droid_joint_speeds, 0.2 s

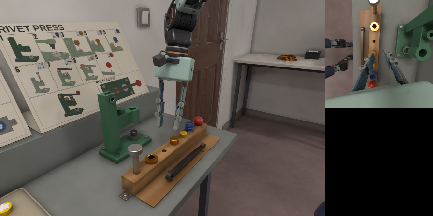R joints -22 44 -28 105 -131 -46 38, 518 73 107, 0 23 -97, 96 26 6, 37. Torso joints 423. Base. Camera 222 540 375, 52 -77 -38, -83 -55 -1

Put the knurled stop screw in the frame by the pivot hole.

[-0.72, -0.08, -0.38, 0.17, -0.53, 0.21, 0.52, 0.73, 0.000, 0.000, 0.000, 0.00]
